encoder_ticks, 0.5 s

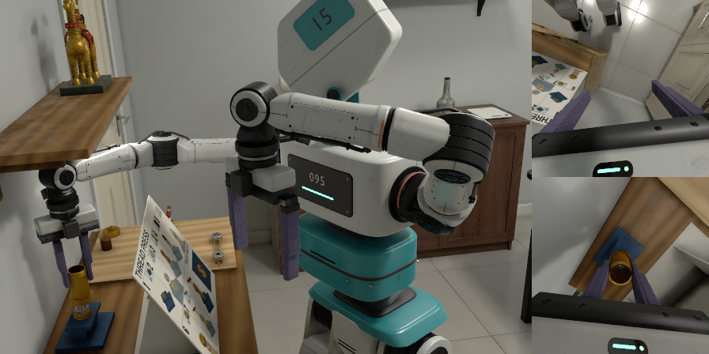R joints 93 44 -87 61 89 -96 -68, 578 -369 151, 0 0 -100, -100 7 0, 42. L joints 137 34 -107 94 -51 99 -123, 411 159 359, 0 0 -100, 0 100 0, 128. Torso joints 383. Base. Camera 892 840 810, -55 -76 -35, -80 60 -6
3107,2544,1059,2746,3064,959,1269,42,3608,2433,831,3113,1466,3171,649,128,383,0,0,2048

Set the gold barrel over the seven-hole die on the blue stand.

3100,2527,1059,2733,3060,966,1237,32,3608,2434,831,3115,1466,3171,649,128,383,0,0,2048
